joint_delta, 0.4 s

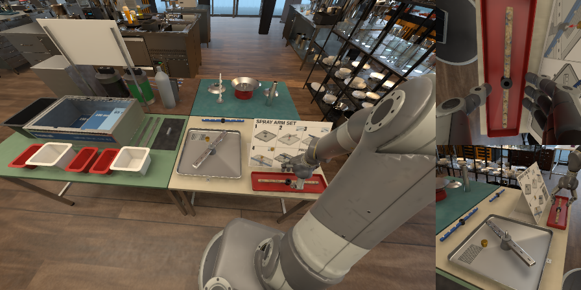R joints 12 19 -2 130 -1 31 -43, 472 -90 74, 9 2 -100, 96 26 9, 67, tips 0 -46 176, 30 41 178, 0 44 179, -30 42 178. Torso joints 711. Base. Camera 12 179 789, 60 19 -78, 30 -95 0

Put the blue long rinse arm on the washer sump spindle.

R389436506524453544636509t500496500i500506500m500504499r500506499
